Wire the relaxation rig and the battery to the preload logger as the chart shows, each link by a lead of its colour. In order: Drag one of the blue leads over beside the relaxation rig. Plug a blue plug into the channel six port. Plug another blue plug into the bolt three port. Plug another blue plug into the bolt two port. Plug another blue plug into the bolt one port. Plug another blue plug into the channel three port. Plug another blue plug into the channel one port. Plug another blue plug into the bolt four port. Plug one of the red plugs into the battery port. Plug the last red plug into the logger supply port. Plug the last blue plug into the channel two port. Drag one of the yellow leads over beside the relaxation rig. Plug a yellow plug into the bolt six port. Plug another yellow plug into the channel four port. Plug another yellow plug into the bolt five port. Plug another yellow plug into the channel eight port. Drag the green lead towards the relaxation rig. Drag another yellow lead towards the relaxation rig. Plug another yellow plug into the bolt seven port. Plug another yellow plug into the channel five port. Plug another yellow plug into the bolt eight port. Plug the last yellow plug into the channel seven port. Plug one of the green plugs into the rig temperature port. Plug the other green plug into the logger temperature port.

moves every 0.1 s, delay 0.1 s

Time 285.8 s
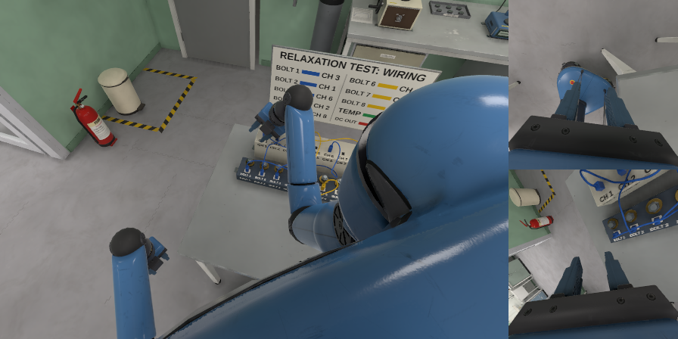C557 R502660390456586526572551453040e534649306 L423710296500600500561499579044e446654219 E464557

hold
hold
hold
R500499499
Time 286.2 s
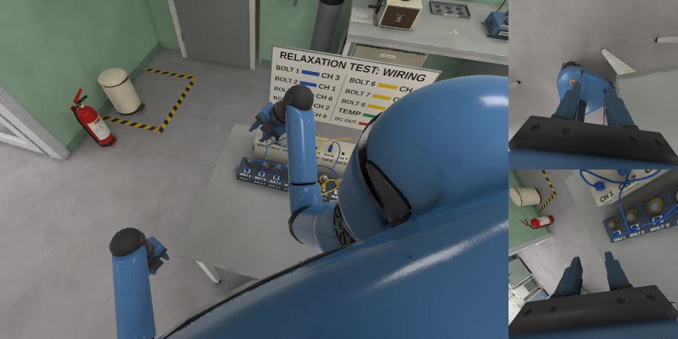C557 R503660390455586526572551453040e534649306 L423710296500600500561499579044e446654219 E464557

L500500499
hold
hold
hold
B499500498
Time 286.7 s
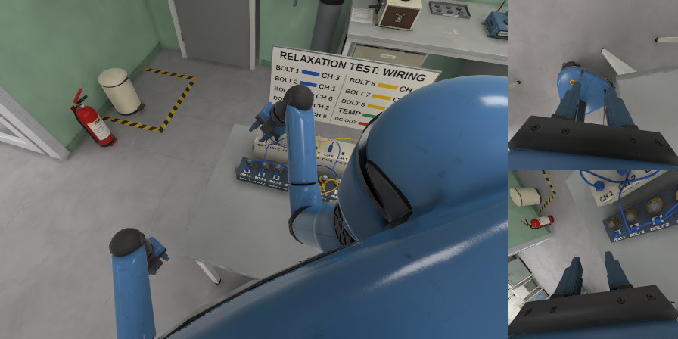C557 R502659390455586526572551453040e534649306 L423710296500600500561499579044e446654219 E464557

B498499493
B497497485
B496495476
L502499500 B494494467
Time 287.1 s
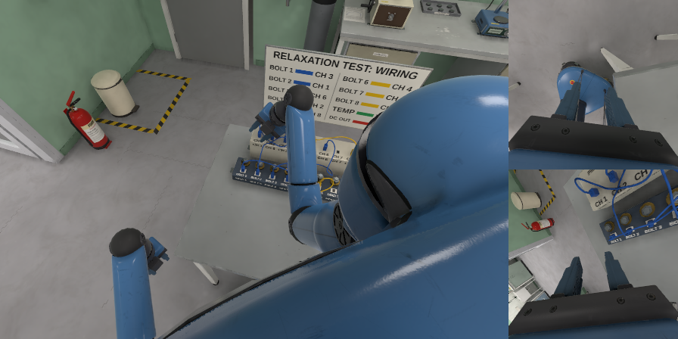C557 R503659390456586526572551453040e534649306 L423711296501600501561499579044e447654219 E464557

B492492460
B491491453
B490490446
B488489440
